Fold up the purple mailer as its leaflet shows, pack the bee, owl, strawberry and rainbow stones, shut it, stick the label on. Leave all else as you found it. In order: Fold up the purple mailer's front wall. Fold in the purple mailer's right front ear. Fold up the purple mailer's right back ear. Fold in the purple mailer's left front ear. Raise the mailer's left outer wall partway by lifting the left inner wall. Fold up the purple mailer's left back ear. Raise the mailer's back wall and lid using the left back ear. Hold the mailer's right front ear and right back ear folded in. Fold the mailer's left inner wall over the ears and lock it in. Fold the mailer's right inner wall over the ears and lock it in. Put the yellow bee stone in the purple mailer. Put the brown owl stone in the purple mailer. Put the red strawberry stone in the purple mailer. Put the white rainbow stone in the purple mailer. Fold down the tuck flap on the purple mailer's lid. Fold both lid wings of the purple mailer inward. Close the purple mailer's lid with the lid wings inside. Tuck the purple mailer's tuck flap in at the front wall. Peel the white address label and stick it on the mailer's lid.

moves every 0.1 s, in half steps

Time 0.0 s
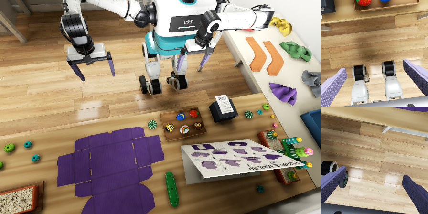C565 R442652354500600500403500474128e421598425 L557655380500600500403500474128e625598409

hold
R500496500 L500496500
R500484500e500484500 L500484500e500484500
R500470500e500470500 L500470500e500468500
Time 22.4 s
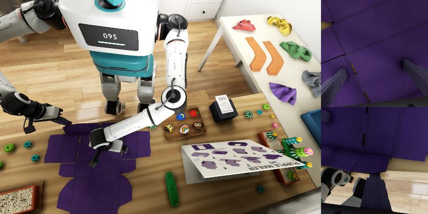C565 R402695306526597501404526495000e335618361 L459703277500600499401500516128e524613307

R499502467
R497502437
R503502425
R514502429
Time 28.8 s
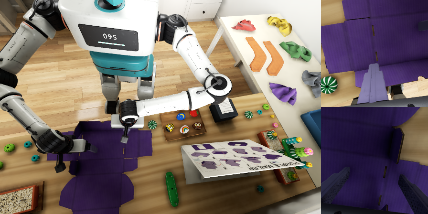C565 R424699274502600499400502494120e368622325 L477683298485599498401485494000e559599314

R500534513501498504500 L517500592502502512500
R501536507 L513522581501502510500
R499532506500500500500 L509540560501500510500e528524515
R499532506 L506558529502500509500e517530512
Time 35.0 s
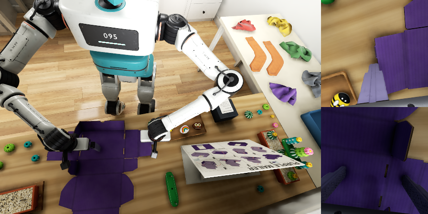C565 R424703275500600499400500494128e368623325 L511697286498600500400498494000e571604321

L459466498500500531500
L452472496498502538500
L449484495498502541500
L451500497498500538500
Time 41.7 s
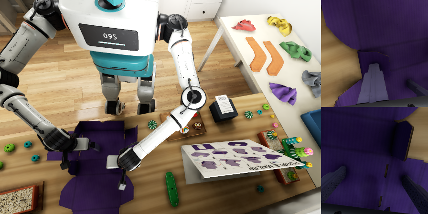C565 R424703275500600499400500494128e368623325 L467699259470595498405469495000e540615308

L505504491
L527474483
L540464477500500497500
L546470474501500492500
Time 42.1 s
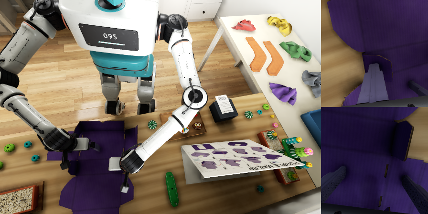C565 R424703275500600499400500494128e368623325 L471696256470595498405470495000e542613308

L550478469500500484500
L545488463502500480500
L524500454504500476500
L502510449502500475500
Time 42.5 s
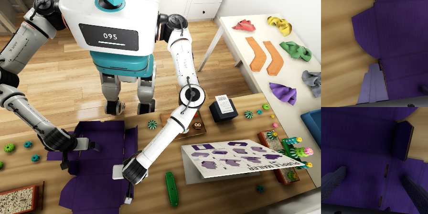C565 R424703275500600499400500494128e368623325 L480692248483599500402483494000e535610307

L492508465500500482500
L496506485
hold
hold
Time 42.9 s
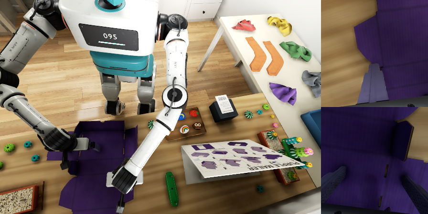C565 R424703275500600499400500494128e368623325 L479693244491600500401491494000e524611306

L486508509499502498500
L478510521
L482494525494500502500
L493476526489500509500
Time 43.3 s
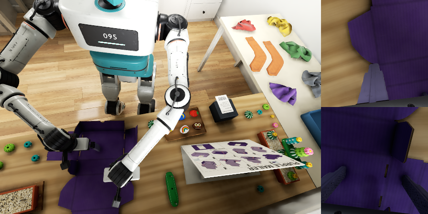C565 R424703275500600499400500494128e368623325 L476693248491600497400491495000e528609306

L494472536489502515500
L490478545490502513500
L487484550492502512500e560476510
L488490551492502509500e549478512
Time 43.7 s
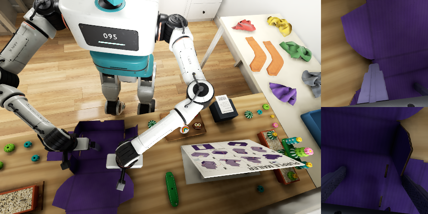C565 R424703275500600500400500493128e368623325 L475686255482597485402482498000e545603308

L486500556497502505500e535482510
L488508557498502501500e521492506
L489516553e515496506
L493524550
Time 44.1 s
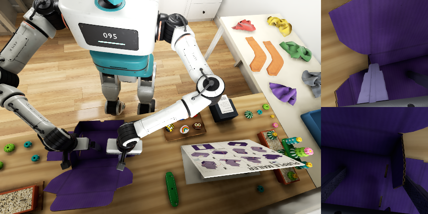C565 R424703275500600499400500493128e368623325 L472684265480596480402479500000e551599310

L496530542
L500534534504500499500
L502540522
L505546506
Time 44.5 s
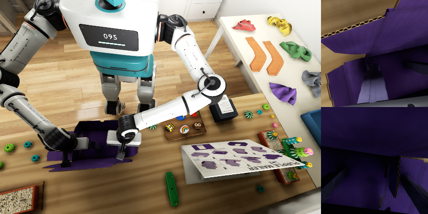C565 R424703275500600499400500493128e368624325 L471686273479596481402479500000e552600311

L506540495
hold
hold
R503488510503502500492 L507530489
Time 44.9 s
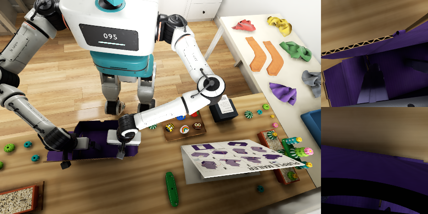C565 R424703275500600499400500493128e368624325 L470688274479596483402478500000e552601311

R508442516503502500484 L504530492
R509402511500500500500 L502526499
R506400513500494500476
R499432514497472497500
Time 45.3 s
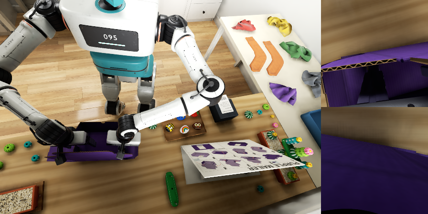C565 R426686279500600499400500491100e366617324 L470688273479596481402479499000e552600310

R490464516495448494489e468478518
R484488518495434494500e464488525
R483498517495430494490e463496528
R483504517494430492500e465502529
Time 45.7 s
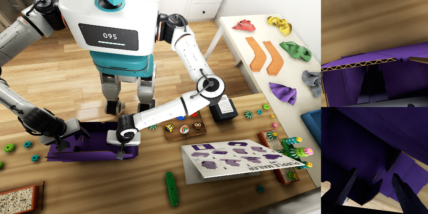C565 R423681283505600496414502449079e358614330 L470688273480596481402479499000e551600310

R483502517494430492489e463496531
R481502518494428492500
R483502517494428492489
R483502517494430492500
